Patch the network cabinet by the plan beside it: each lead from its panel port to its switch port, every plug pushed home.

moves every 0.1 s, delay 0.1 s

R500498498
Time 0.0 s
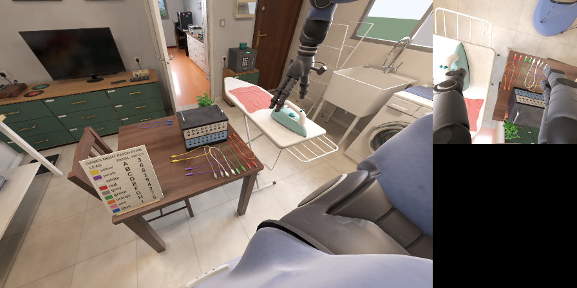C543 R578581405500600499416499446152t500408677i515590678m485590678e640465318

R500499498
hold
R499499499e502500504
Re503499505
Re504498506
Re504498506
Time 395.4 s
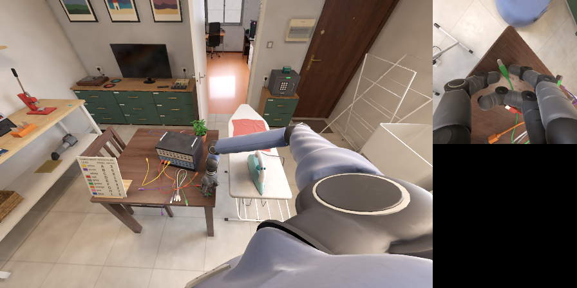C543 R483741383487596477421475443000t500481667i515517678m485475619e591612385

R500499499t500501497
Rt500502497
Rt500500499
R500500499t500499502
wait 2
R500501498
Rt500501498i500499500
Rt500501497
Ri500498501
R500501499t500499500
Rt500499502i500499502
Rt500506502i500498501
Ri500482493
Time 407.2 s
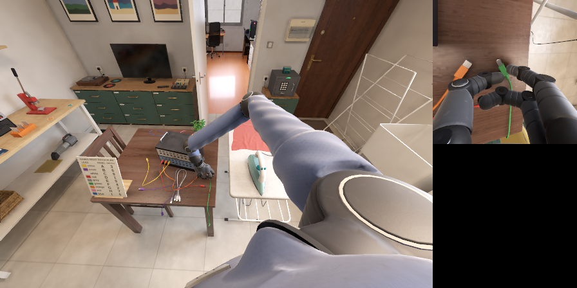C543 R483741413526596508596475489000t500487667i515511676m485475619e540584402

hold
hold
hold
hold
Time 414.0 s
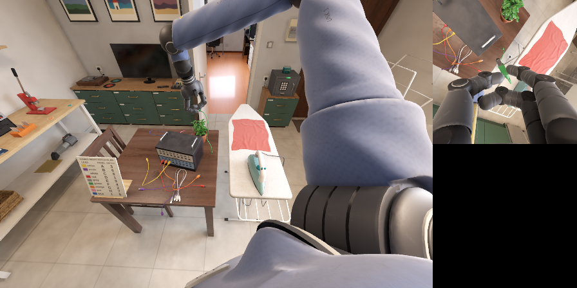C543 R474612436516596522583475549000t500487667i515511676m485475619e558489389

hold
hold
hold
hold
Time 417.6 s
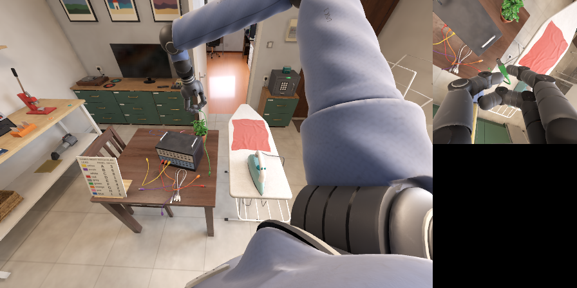C543 R474612436516596522583475549000t500487667i515511676m485475619e558489389

hold
hold
R500498502500499500500
R500498507
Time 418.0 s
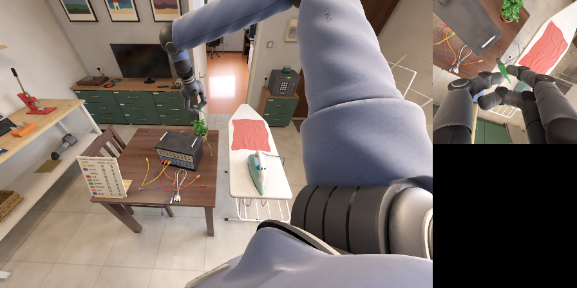C543 R474612437516596522583475549000t500487667i515511676m485475619e558489389

R500498516500499500500
R500498525500498500500
R501499533500497500500
R501499537500497500500
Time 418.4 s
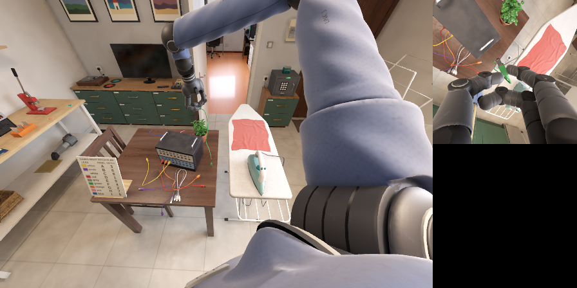C543 R475611446515596522582475552000t500487667i515511676m485475619e556491391

R502498539501497500500e490507504
R502497539501497500500e488507504
R501499537501497500500e487509505
R501502538501497500500
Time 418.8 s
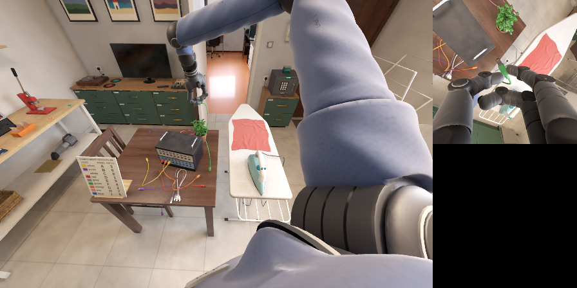C543 R475611463514596522580475555000t500487667i515511676m485475619e551493392

R501505538501496500500
R501508538501496500500
R501511536502496500500
R501513535502496500500e485526511
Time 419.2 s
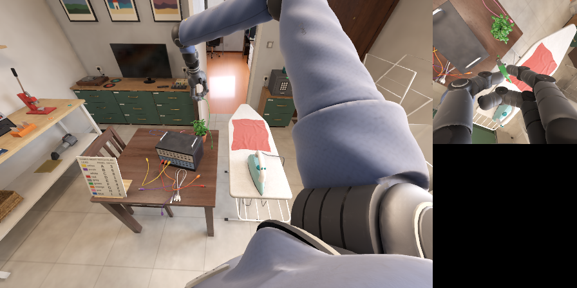C543 R476615480514596523577475559000t500487667i515511676m485475619e545499394

R501518530501496500500e488534513
R501525523501496500500
R500530506
R500531487
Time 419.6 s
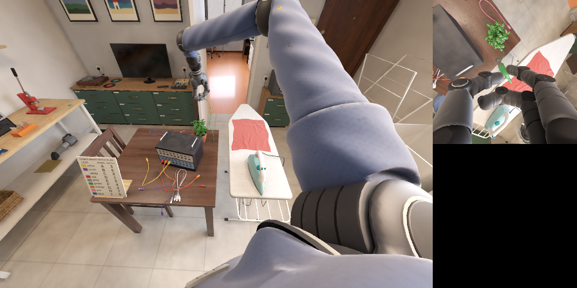C544 R476624492512596524573475563000t500487667i515511676m485475619e542509398

R501530474
R501528470501499501500
R501526468500498501500e519522506
R501525467500498500500e520524506
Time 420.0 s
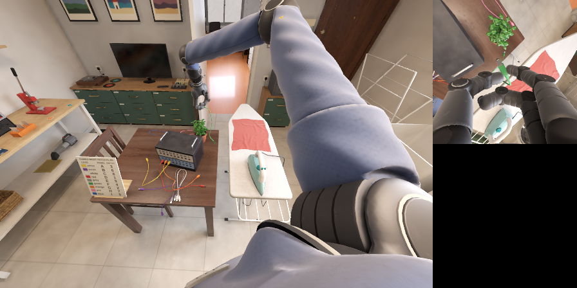C543 R476638482512596525573475564000t500487667i515511676m485475619e549515400

R503524467500498500500
R502523466500497500500
R501522465500497500500
R502522465499497500500e514519503
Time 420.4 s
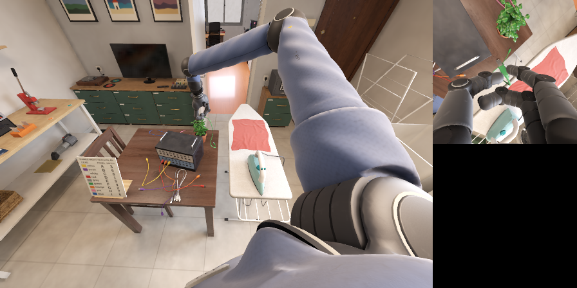C544 R477649468511596526570474566000t500487667i515511676m485475619e556520401

R502522466499497500500e516526504
R503524466499497500500
R503523467500498500500
R502524466500498500500
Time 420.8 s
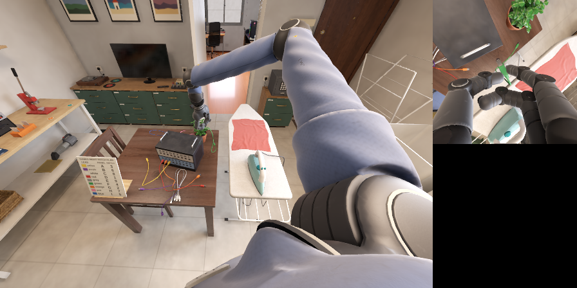C543 R478659455510596526567475569000t500487667i515511676m485475619e562527402

R501524466499497500500
R502524467499497500500
R502525468500497500500
R502525467500497501500e509530503
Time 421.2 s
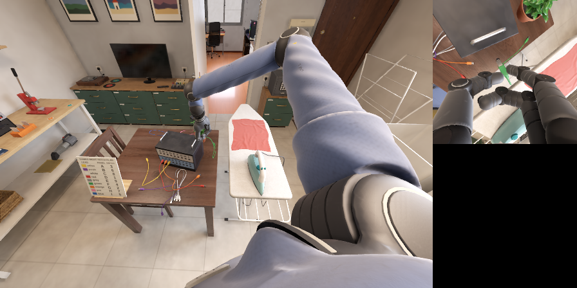C543 R480670441509596526565475572000t500487667i515511676m485475619e564532403

R502525467e511530502
R503525468499498500500e504524502
R502525467500497500500e498519502
R500524467e496516502
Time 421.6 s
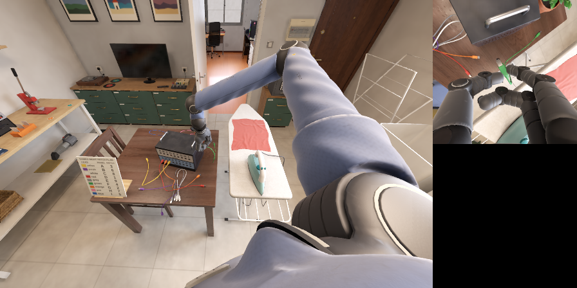C543 R480681428508596526562475574000t500487667i515511676m485475619e565542404

R501525467
R501524467
R501525466
R500524467
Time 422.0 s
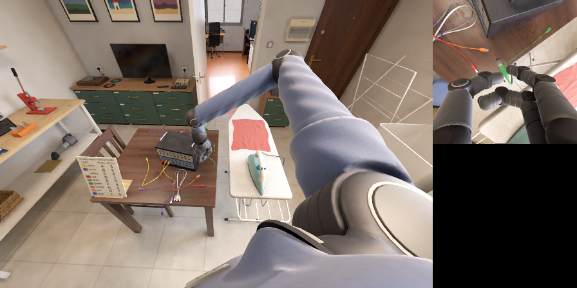C543 R481692414507596526561475575000t500487667i515511676m485475619e563549405

R500525467
R499525468e498532500
R499525467e498535499
R498525468500501500500e492531499
